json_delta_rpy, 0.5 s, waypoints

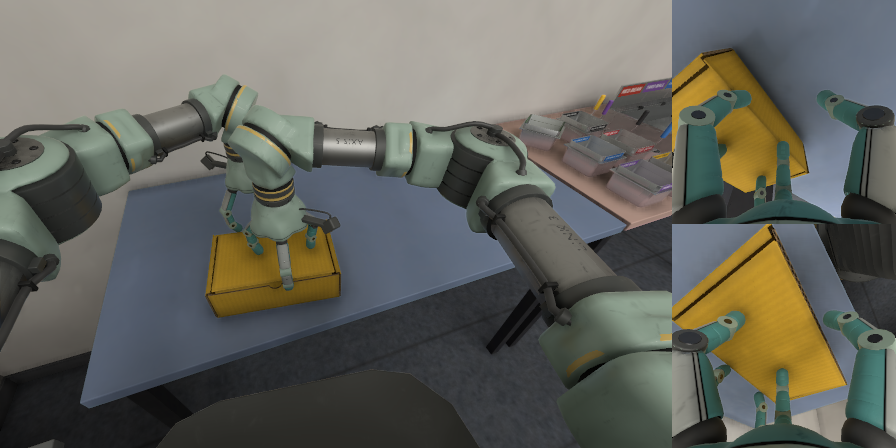R 486 3 92, 3 0 -100, -49 87 -1, 98, tips 0 -57 147, 49 28 147, -51 27 147. L 622 51 88, 0 -1 -100, 100 -1 0, 84, tips 0 50 147, 43 -25 147, -43 -26 146. Base. Camera 108 -16 524, 71 -14 -69, -19 -98 0

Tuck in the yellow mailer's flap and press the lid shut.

{"right": {"position": {"x": -4.5, "y": -0.4, "z": -6.8}, "rotation": {"roll": -0.3, "pitch": 1.5, "yaw": 0.1}, "grip": 0.66, "thumb": {"thumb_x": 0.0, "thumb_y": 3.1, "thumb_z": -0.1}, "index": {"index_x": -3.3, "index_y": -2.1, "index_z": 0.0}, "middle": {"middle_x": 6.4, "middle_y": 0.5, "middle_z": 0.5}}, "left": {"position": {"x": -1.9, "y": -0.3, "z": -2.2}, "rotation": {"roll": 0.7, "pitch": 0.1, "yaw": -0.4}, "grip": 0.57, "thumb": {"thumb_x": 0.0, "thumb_y": -4.0, "thumb_z": 0.0}, "index": {"index_x": -4.0, "index_y": 2.0, "index_z": 0.0}, "middle": {"middle_x": 1.9, "middle_y": -0.7, "middle_z": 1.1}}, "base": {"forward": 0.0, "left": -0.1, "turn_left": 0.0}}
